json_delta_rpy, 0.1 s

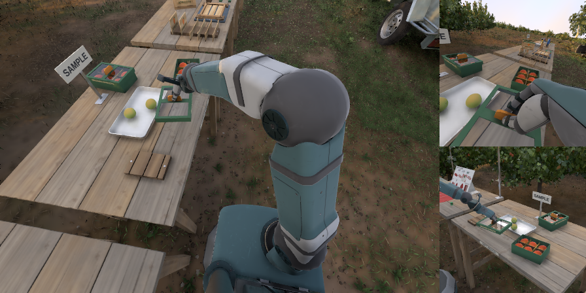R 510 465 129, -8 51 -86, 99 15 0, 1, tips 15 37 124, 22 51 125, 5 53 125. Base. Camera 8 185 594, 53 9 -84, 17 -98 0

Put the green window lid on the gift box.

{"arm": {"grip": 0.00}, "base": {"forward": 9.0, "left": 0.0, "turn_left": -0.1}}
